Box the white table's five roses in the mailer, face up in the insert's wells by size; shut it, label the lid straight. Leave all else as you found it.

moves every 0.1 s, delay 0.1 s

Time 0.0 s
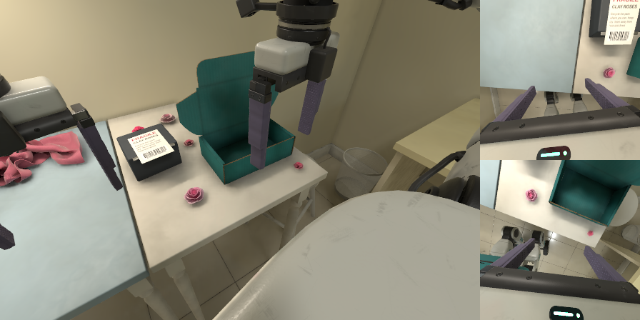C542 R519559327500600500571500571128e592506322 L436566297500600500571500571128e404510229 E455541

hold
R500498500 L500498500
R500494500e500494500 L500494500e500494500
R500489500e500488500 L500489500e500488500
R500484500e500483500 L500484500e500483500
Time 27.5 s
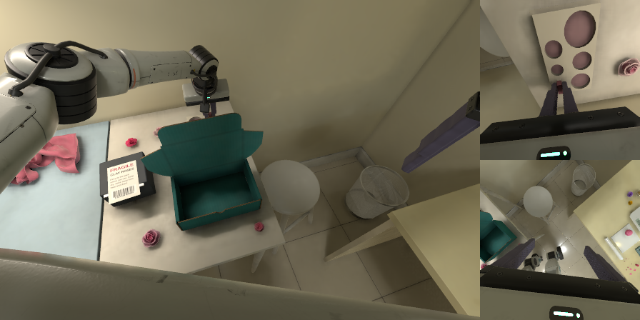C555 R576565284507599512585500447128e632526243 L472635391494595530402500479011e438544312 E507555

hold
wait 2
L500485500
L500469500
L500453500
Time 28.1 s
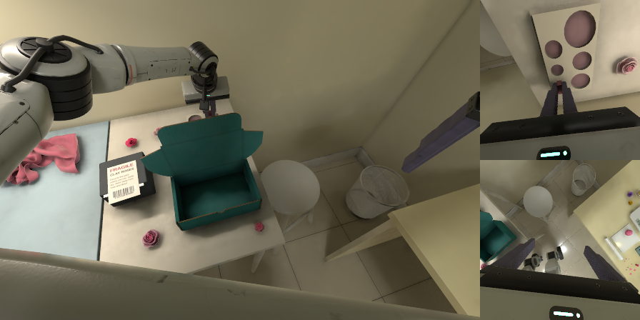C555 R576565284507599512585500447128e632526243 L472628391494595531402500479011e435540312 E507555

L502445498499501500500
L503439498499505500500
L505438497499510500500
L507438495499514500500
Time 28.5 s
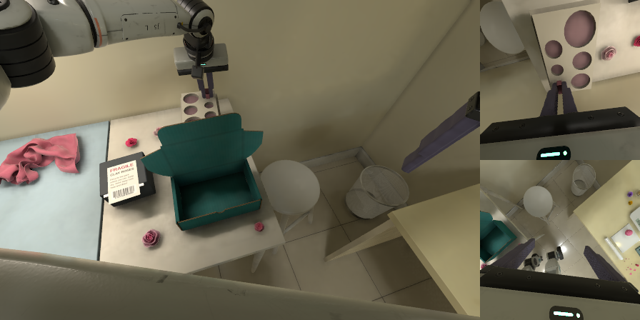C555 R576565284507599512585500447128e632526243 L474602390496595531401500487011e430525312 E507555

L509439494500516501500
L512440491500516500500
L516442487499516500500
L521446481499516500500e502472493
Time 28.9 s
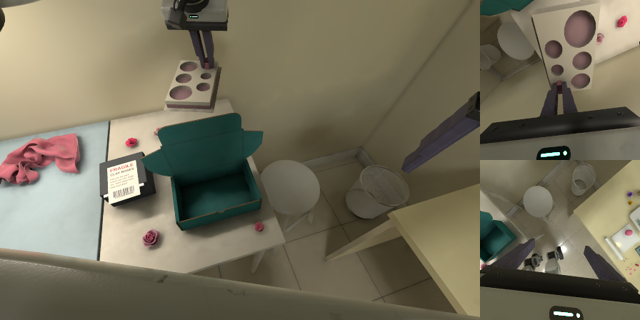C555 R576565284507599512585500447128e633526243 L479576386504595531401500511011e427513309 E507555

L527452474500516500500
L531464464500516500500
L533477456499516500500
L532489450499516500500
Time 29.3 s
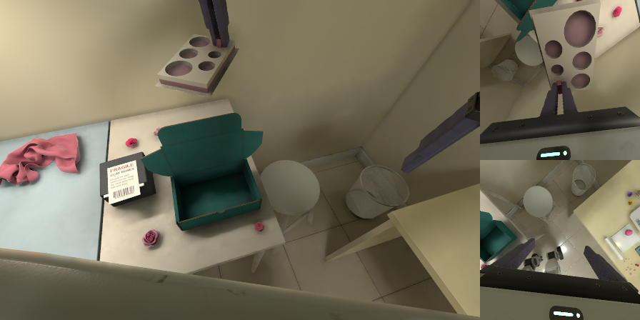C555 R576565285507599512585500447128e633526243 L492560371511595529406500535011e426504306 E507555

L530497445499516500500
L527502443499516500500
L524505441499516500500
L520508440499516500500
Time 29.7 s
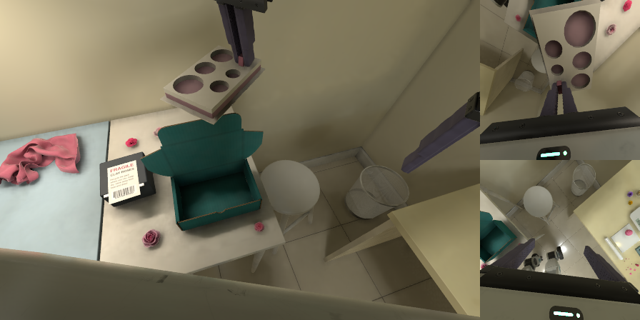C555 R576565284507599512585500447128e633526243 L503559350517595527416499555011e423501304 E507555

L518510440499516500500e494496497
L516512439499516499500e497496497
L513514439499516500500
L509517441499516500500
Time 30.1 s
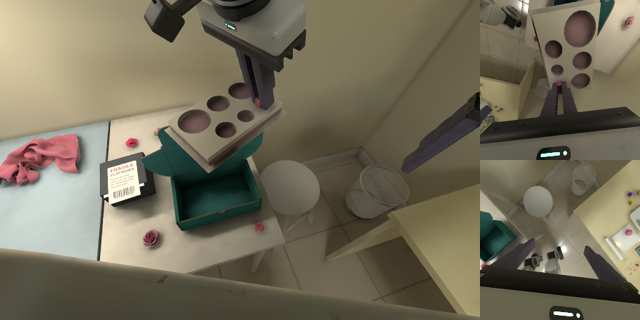C555 R576565284507599512585500447128e633526243 L511564320523595522434499575011e420499302 E507555

L505519445498515500500
L497523460498513500500
L489527478499511500500
L482535498499511500500
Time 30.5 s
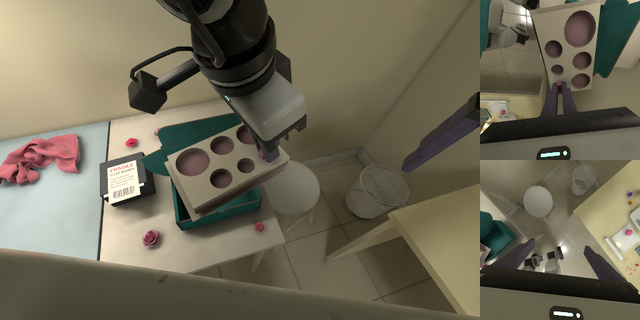C555 R576565285507599512585500447128e632526244 L510574302527595516451499587011e418503303 E507555

L479542513499513500500e473531503
L481550519499514500500e476533502
L485555519500512500500e482532502
L490556514500507500500
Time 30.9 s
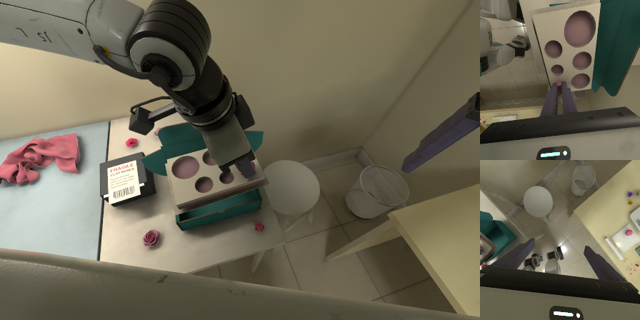C555 R576565284507599512585500447128e633526243 L502595309530595509469500595011e408517304 E507555

L493553509
L496542505
L499529502501500500500
L500515501
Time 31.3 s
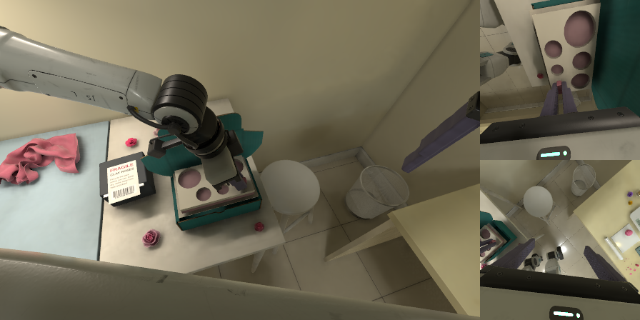C555 R576565284507599512585500447128e633526243 L500613311530595508471501596011e408526306 E507555

hold
hold
hold
hold
L499507502500501500500
